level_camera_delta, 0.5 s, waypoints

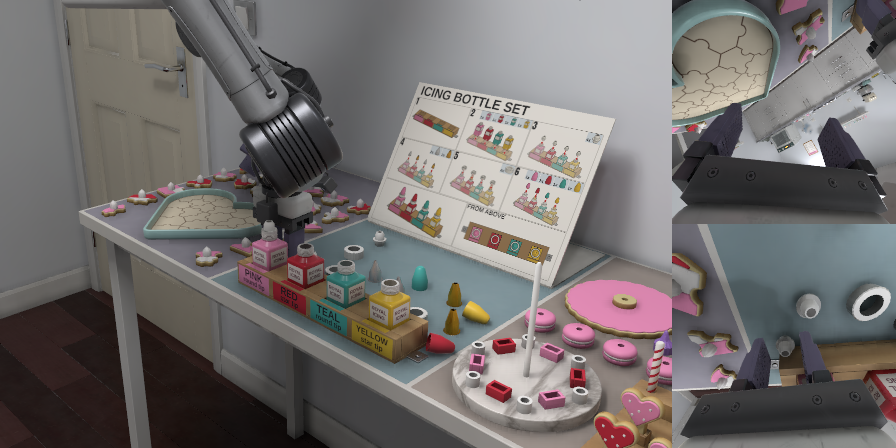R -90 531 1192, 0 100 0, 77 0 -64, 38. L -164 431 1388, -53 64 -56, 14 -59 -80, 94. Base. Camera 570, 0 38 93, 100 0 0

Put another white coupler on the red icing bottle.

R500513499 L500500500 B500500500
